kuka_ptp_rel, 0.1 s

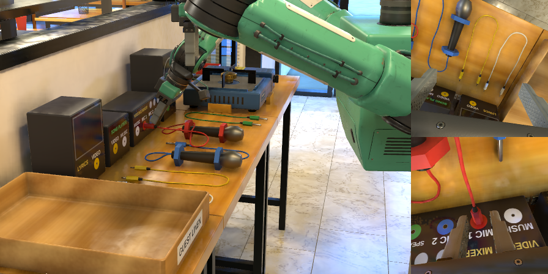R joints -50 137 32 114 71 -46 86, 628 -312 69, 49 -9 -87, 20 98 1, 28. L joints 117 15 -88 93 -63 97 -99, 501 -25 302, 0 0 -100, 0 100 0, 110. Torso joints 449. Base. Camera 397 1293 541, 5 -95 -31, -100 -5 0

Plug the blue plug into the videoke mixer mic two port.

R: PTP_REL {A1 0.21, A2 0.60, A3 0.53, A4 3.06, A5 -1.57, A6 -1.54, A7 4.25}
L: PTP_REL {A1 -0.03, A2 -0.02, A3 -0.02, A4 -0.08, A5 -0.01, A6 0.01, A7 -0.06}
